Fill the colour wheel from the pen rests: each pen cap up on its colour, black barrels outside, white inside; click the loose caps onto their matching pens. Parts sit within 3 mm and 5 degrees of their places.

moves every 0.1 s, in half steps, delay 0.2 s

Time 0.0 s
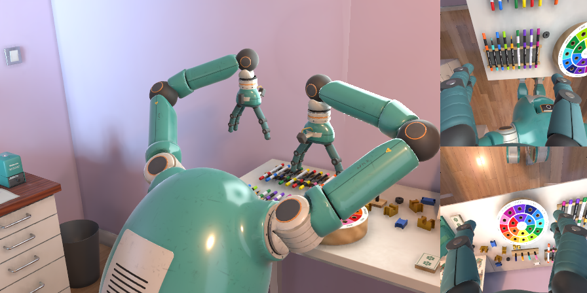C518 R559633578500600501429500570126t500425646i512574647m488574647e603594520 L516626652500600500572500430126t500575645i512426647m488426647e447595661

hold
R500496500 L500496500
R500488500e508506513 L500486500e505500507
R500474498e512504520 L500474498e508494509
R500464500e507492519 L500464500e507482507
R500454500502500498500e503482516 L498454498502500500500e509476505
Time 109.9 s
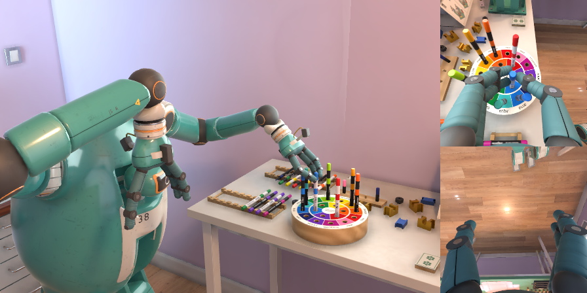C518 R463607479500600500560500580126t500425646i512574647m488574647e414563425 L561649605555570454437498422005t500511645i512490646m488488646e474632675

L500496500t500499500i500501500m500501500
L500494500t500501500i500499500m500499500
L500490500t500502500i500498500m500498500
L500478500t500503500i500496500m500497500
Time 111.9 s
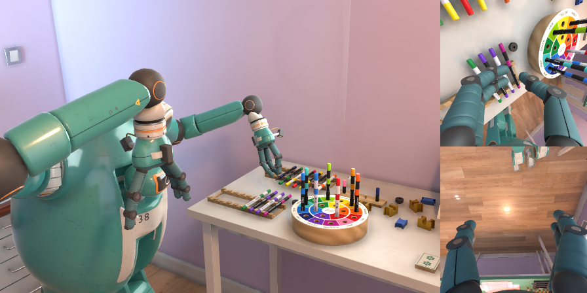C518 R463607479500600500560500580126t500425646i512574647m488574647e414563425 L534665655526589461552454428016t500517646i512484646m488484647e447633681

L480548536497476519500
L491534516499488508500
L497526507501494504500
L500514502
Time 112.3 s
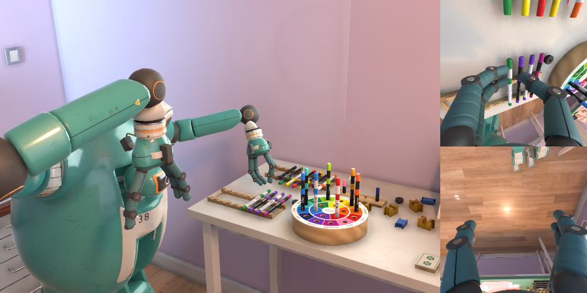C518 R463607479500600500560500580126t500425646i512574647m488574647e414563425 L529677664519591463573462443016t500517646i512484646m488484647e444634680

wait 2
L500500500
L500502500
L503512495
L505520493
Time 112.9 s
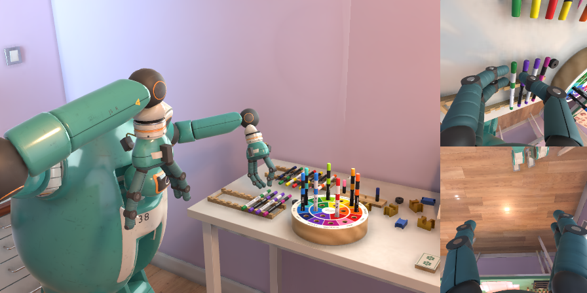C518 R463607479500600500560500580126t500425646i512574647m488574647e414563425 L529679664519591464574462444016t500517646i512484646m488484647e444634680

L506522491
L505520491
L503516493
L503510495
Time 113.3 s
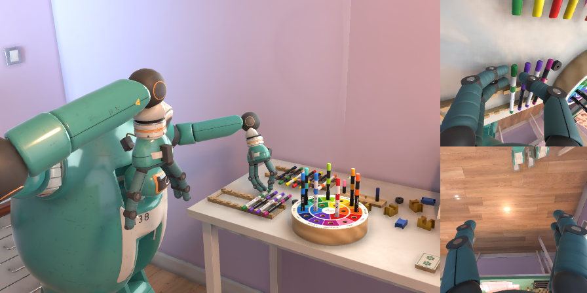C518 R463607479500600500560500580126t500425646i512574647m488574647e414563425 L530683663519591464574463444016t500517646i512484646m488484647e445637679

L502506498
hold
hold
hold
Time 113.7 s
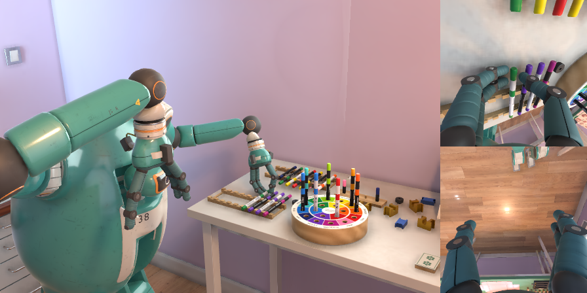C518 R463607479500600500560500580126t500425646i512574647m488574647e414563425 L530685662519591464574462444016t500517646i512484646m488484647e445637679

Lt500495500i500504500m500505500
hold
Lt500495500i500504500m500505500
Lt500499500i500505500m500501500
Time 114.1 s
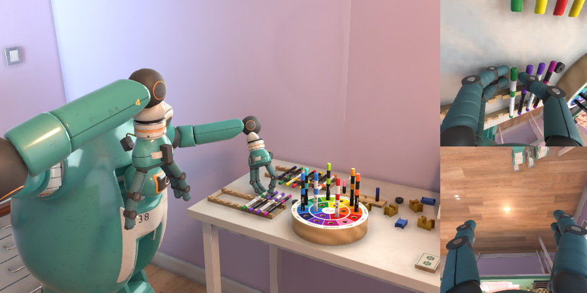C518 R463607479500600500560500580126t500425646i512574647m488574647e414563425 L530685662519591464574462444010t500514646i512487646m488487647e445637679

Lt500498499i500501500m500502499
Lt500495498i500502499m500504498
Lt500492497i500503498m500506498
Li500504498
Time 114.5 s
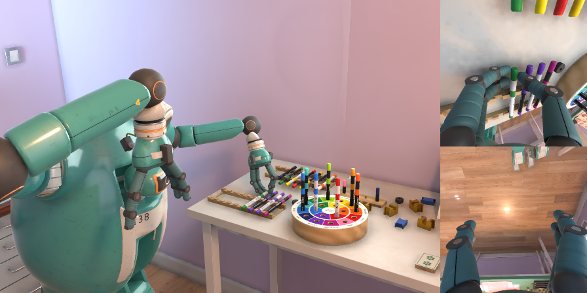C518 R463607479500600500560500580126t500425646i512574647m488574647e414563425 L530685662519591464574463444009t500514646i512488647m488488647e445637679

L500490500
L500474500
L502458498500502498500
L507444495499506496500
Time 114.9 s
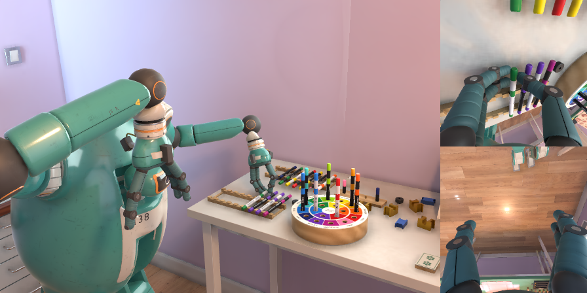C518 R463607479500600500560500580126t500425646i512574647m488574647e414563425 L530682662519591464574463444008t500513646i512488646m488488647e445636679

L519430478498516486500
L535416457495528472500
L547408443493538461500
L552406438494542454500
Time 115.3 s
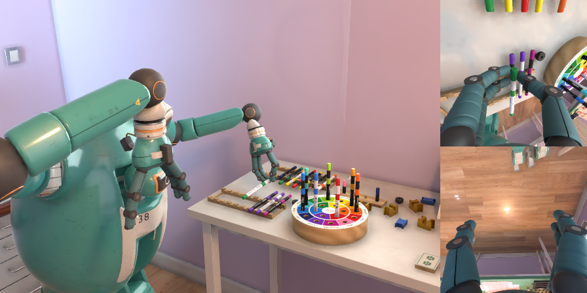C518 R463607479500600500560500580126t500425646i512574647m488574647e414563425 L534667657524588460562454437008t500513646i512488646m488488647e448633681

L554404436495542450500
L552402438497542448500
L548402439500540445500
L548400439502536443500
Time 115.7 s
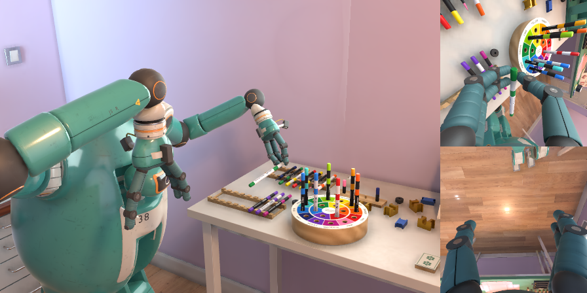C518 R463607479500600500560500580126t500425646i512574647m488574647e414563425 L546646643539575447519437425008t500513646i512488646m488488647e456634679

L546398441504534440500
L543396444506532440500
L541394446509530435500
L540396448510526431500
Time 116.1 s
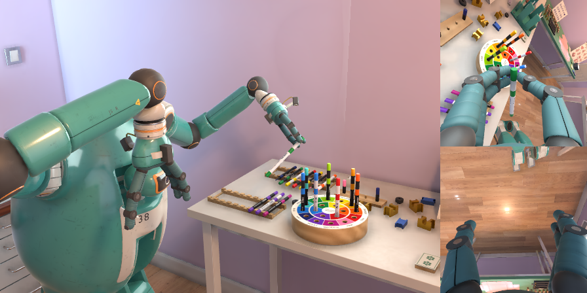C518 R463607479500600500560500580126t500425646i512574647m488574647e414563425 L556624630553557437471441424008t500513646i512488646m488488647e466635676

L536414449514522429500
L534446449515520426500
L527482459515516436500
L517514473510508454500
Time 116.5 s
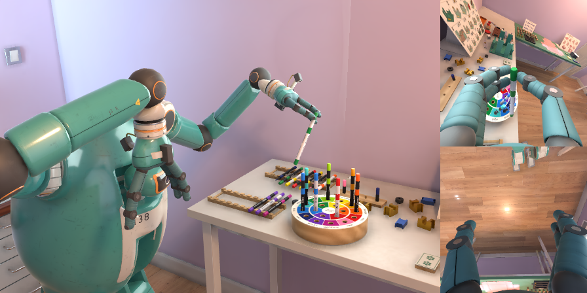C518 R463607479500600500560500580126t500425646i512574647m488574647e414563425 L565605618564532430435475429008t500513646i512488646m488488647e476639670

L509550484505504471500
L505594491503502483500
L503612495503502491500
L502604498501500494500
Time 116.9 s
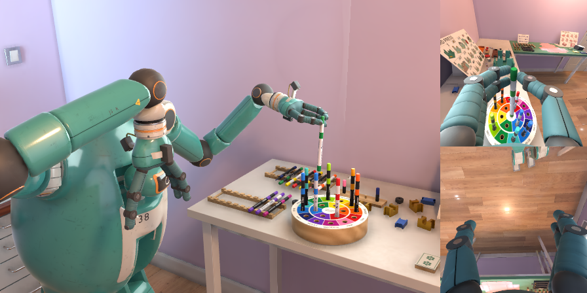C518 R463607479500600500560500580126t500425646i512574647m488574647e414563425 L567615614567519429428496431008t500513646i512488646m488488647e471651662

L502578498501500496500
L502556498502500498500
L500532500
L500514500
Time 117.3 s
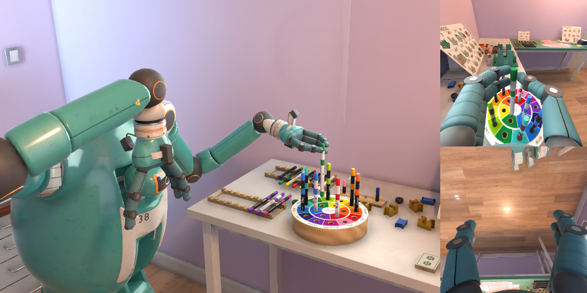C518 R463607479500600500560500580126t500425646i512574647m488574647e414563425 L568632613568517428427500431008t500513646i512488646m488488647e464660656

hold
L500500500
hold
L500504500502500500500
L500510500504500501500
L500516498504500501500
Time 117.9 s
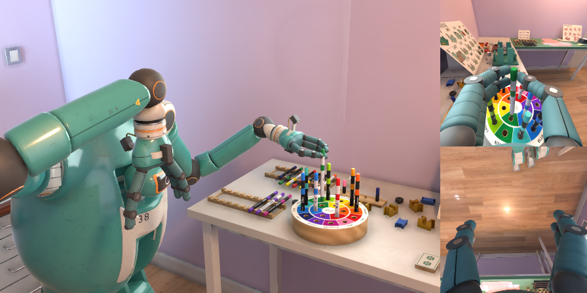C518 R463607479500600500560500580126t500425646i512574647m488574647e414563425 L568634613568518429427500431008t500513646i512488646m488488647e463661655

L500518498
L500518500
L500516500
L500514500505500505500
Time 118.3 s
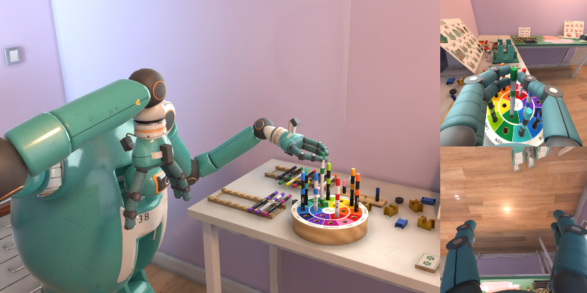C518 R463607479500600500560500580126t500425646i512574647m488574647e414563425 L568638613568519429427501431008t500513646i512488646m488488647e462661655

L502508500517500517500
L502502500527500524500
L502504500529500527500
L502508498529500527500
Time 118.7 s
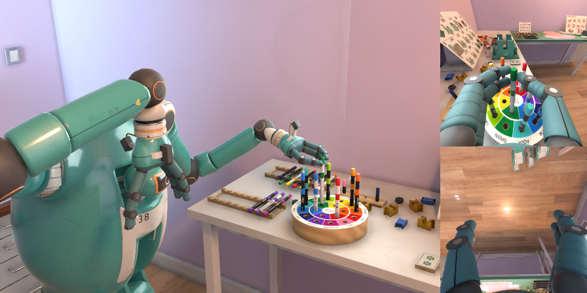C518 R463607479500600500560500580126t500425646i512574647m488574647e414563425 L568640613566530431427501431007t500513646i512488646m488488647e465656660

L502508498527498528500
L501510496527498528500
L501512496527500528500m500507497
L504514497529500527500
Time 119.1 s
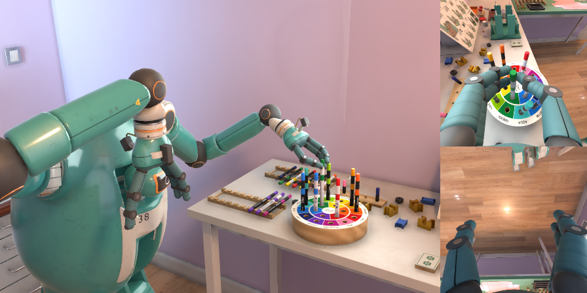C518 R463607479500600500560500580126t500425646i512574647m488574647e414563425 L568643613557557441428501431006t500512645i512490646m488488647e473644668

L504516497529500525500
L504518497527500526500
L501520496527500528500
L502514498522500522500
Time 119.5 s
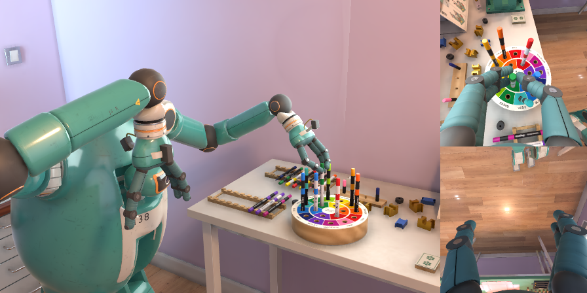C518 R463607479500600500560500580126t500425646i512574647m488574647e414563425 L568646613546576453428502431004t500511645i512491645m488488647e482635670

hold
hold
hold
Lt500498499m500504499
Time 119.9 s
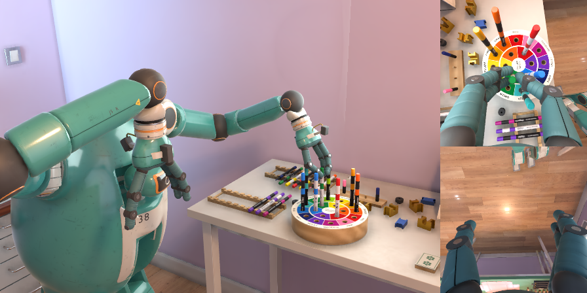C518 R463607479500600500560500580126t500425646i512574647m488574647e414563425 L568649612534588466427501431004t500511645i512492645m488488647e490627669

L500498500t500499500m500501500
L500494500t500502500i500498500m500498500
L500490500t500503500i500497500m500497500
L500478500t500504499i500496500m500497499
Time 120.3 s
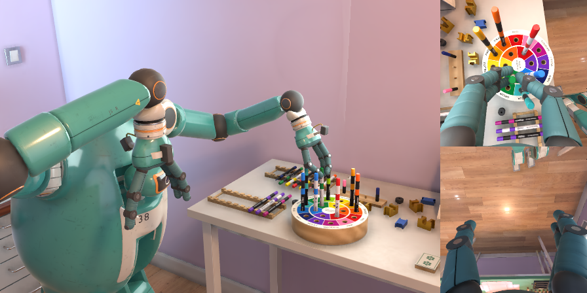C518 R463607479500600500560500580126t500425646i512574647m488574647e414563425 L568649613534588465427501431005t500511645i512492645m488487647e490627669

L500466500t500503500
L500456502502502500500t500503500i500496501
L501454508506506501500
L505464519516516501500i500497501
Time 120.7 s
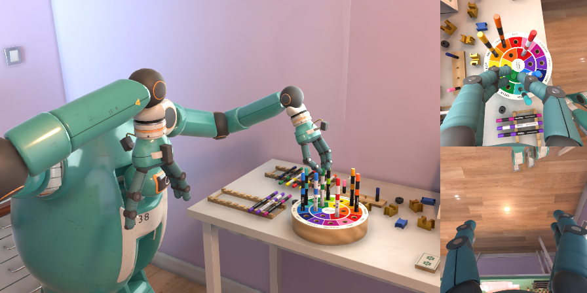C518 R463607479500600500560500580126t500425646i512574647m488574647e414563425 L568644613534588466427501431012t500515645i512488645m488484646e492623669

L508482533525528504500t500501501i500498501
L511496549536542506500
L513504561544554508500
L512508567545560512500
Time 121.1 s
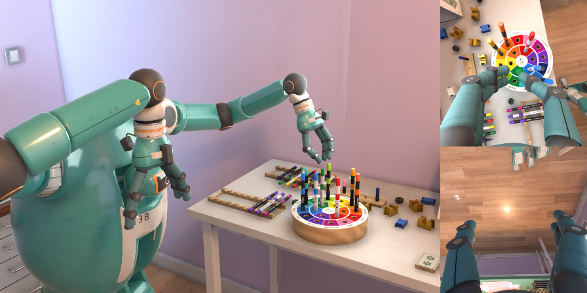C518 R463607479500600500560500580126t500425646i512574647m488574647e414563425 L569638618528592474417509444016t500517645i512485646m488484646e496613669

L512514569544562517500e526442487
L513536571542562521500e525460483
L511560571539562524500
L510576567533562529500
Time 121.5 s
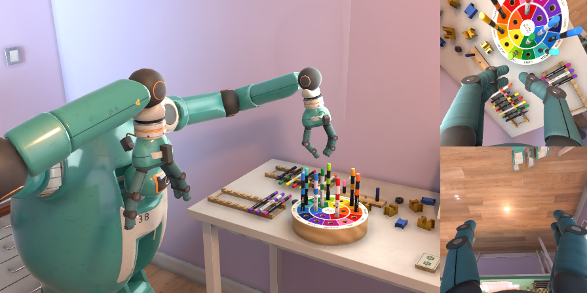C518 R463607479500600500560500580126t500425646i512574647m488574647e414563425 L572640633511599497401510490016t500517646i512484646m488484646e502602667

L510582567532562533500
L511590563529562536500
L510596557525556536500
L507590541517542527500
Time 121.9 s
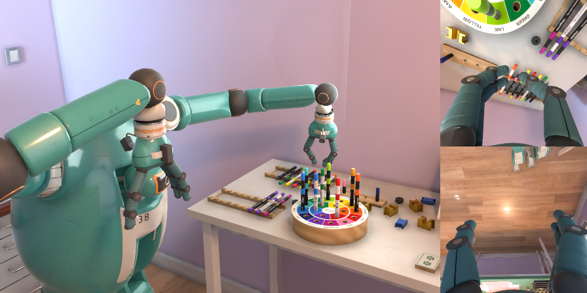C518 R463607479500600499560500580126t500425646i512574647m488574647e414563425 L573657649492597521408485535016t500517646i512484646m488484646e509607659

L505580526509528519500
L502562514506514509500
L503542504503506504500
L502522500
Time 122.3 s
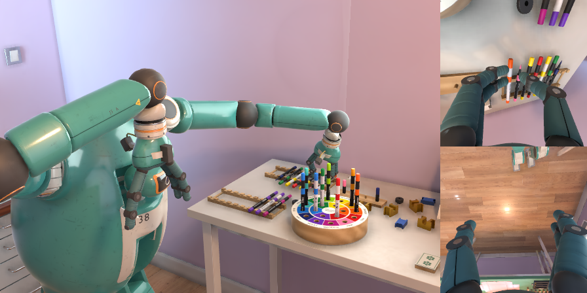C518 R463607479500600499560500580126t500425646i512574647m488574647e414563424 L574675658481592535425463556016t500517646i512484646m488484646e513614652

hold
hold
hold
L497508505
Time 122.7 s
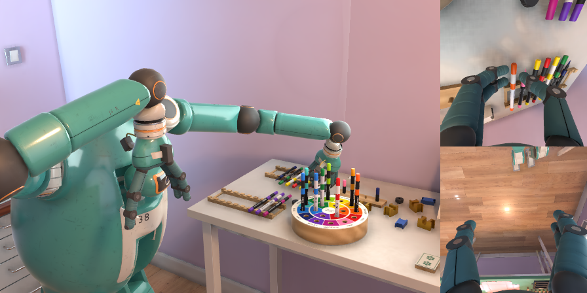C518 R463607479500600500560500580126t500425646i512574647m488574647e414563424 L575679658481591536426462556016t500517646i512484646m488484646e513615651

L495518509
L496522511
L497522509
L497516507
